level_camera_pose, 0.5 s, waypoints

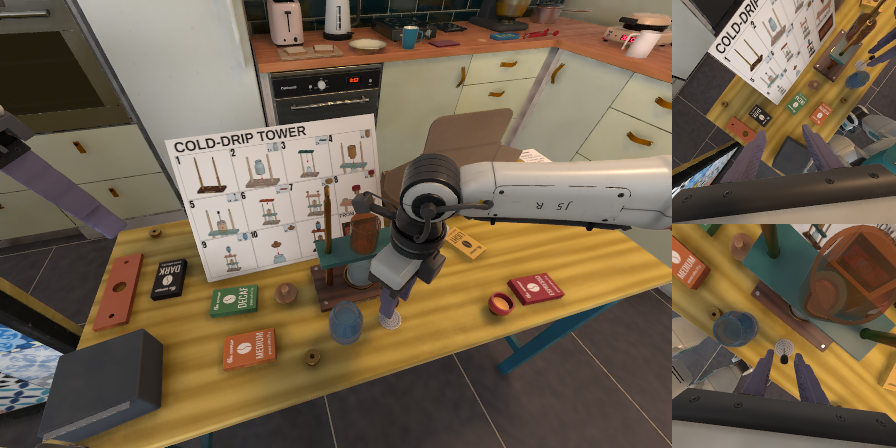R 106 451 240, 0 100 0, 70 0 72, 38. L -297 228 238, 10 98 18, 87 0 -49, 67. Base. Head 8 46. Camera 522, 0 72 69, 100 0 0
R527613310500600500570500572038 L426557309510598518587500451067 B500500500 E500500

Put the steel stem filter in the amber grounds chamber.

R527611310500600499570500571010
